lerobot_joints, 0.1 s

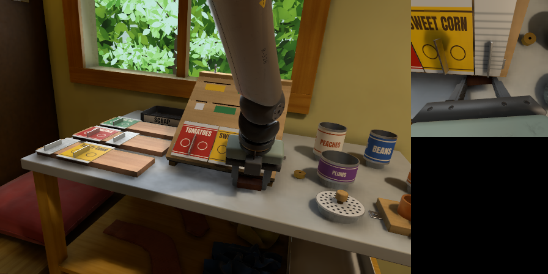R joints 25 64 9 73 8 22 -37, 723 -200 17, 40 5 -92, 13 -99 0, 55. Torso joints 575. Base. Camera 150 -258 326, 90 27 -34, 31 -95 6
{"j1.pos": 25.2, "j2.pos": 64.2, "j3.pos": 9.5, "j4.pos": 73.3, "j5.pos": 7.9, "j6.pos": 22.4, "j7.pos": -36.7, "grip.pos": 50, "t1.pos": 575.2, "forward.pos": 0.0, "left.pos": 0.0, "turn_left.pos": 0.0}

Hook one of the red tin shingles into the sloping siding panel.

{"j1.pos": 25.6, "j2.pos": 63.7, "j3.pos": 10.1, "j4.pos": 74.8, "j5.pos": 8.1, "j6.pos": 21.1, "j7.pos": -37.0, "grip.pos": 41, "t1.pos": 575.2, "forward.pos": 0.1, "left.pos": 0.0, "turn_left.pos": 0.0}
